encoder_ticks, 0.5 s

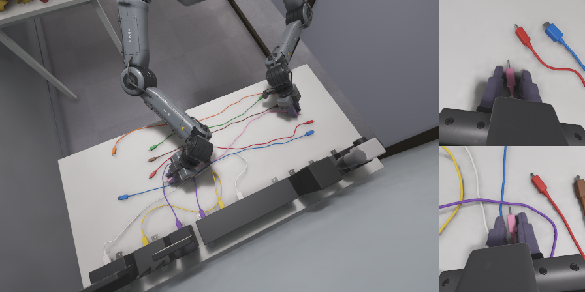R joints 44 31 -55 64 64 -109 52, 577 -467 23, -3 -64 -76, -100 4 0, 20. L joints 38 20 -64 93 26 -94 63, 584 129 19, 54 35 -76, 53 -84 0, 27. Torso joints 367. Base. Camera 790 -392 794, -29 18 -94, 50 86 2
2550,2404,1426,2774,2775,808,2635,20,2477,2278,1319,3104,2343,976,2766,27,367,0,0,2048

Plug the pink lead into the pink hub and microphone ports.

2550,2404,1427,2775,2775,809,2634,0,2477,2278,1319,3105,2343,975,2766,0,367,0,0,2048
